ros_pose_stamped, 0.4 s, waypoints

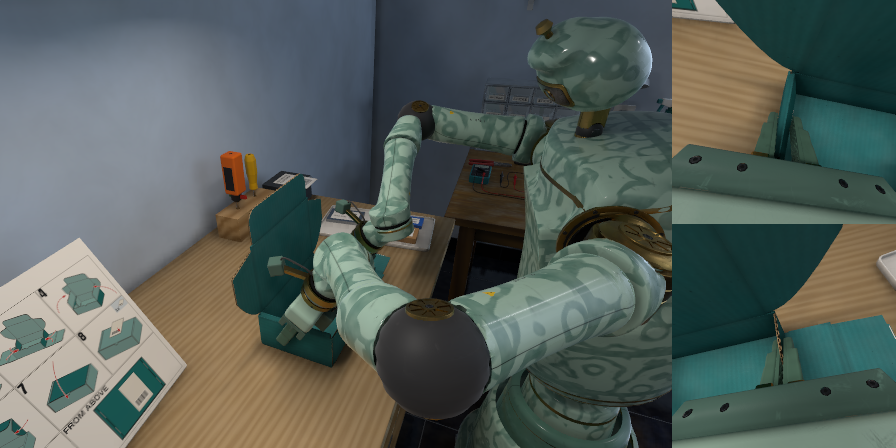R 557 21 38, 67 -9 -74, -13 -99 0, 2. L 560 237 42, 51 -2 -86, -12 -99 -5, 18. Base. Camera 310 728 576, 26 -83 -49, -95 -30 -1
right_pose: {position: {x: 0.5567, y: 0.0205, z: 0.0381}, orientation: {x: 0.930, y: -0.059, z: 0.362, w: 0.023}}
right_gripper: {position: 0.0020}
left_pose: {position: {x: 0.5604, y: 0.2370, z: 0.0421}, orientation: {x: -0.962, y: 0.065, z: -0.267, w: 0.006}}
left_gripper: {position: 0.0177}
base: {forward: 0.0000, left: 0.0000, turn_left: 0.000}

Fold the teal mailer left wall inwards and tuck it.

right_pose: {position: {x: 0.5577, y: 0.0209, z: 0.0319}, orientation: {x: 0.926, y: -0.057, z: 0.371, w: 0.024}}
right_gripper: {position: 0.0000}
left_pose: {position: {x: 0.5612, y: 0.2398, z: 0.0248}, orientation: {x: -0.957, y: 0.060, z: -0.283, w: -0.014}}
left_gripper: {position: 0.0244}
base: {forward: -0.0001, left: -0.0002, turn_left: -0.001}
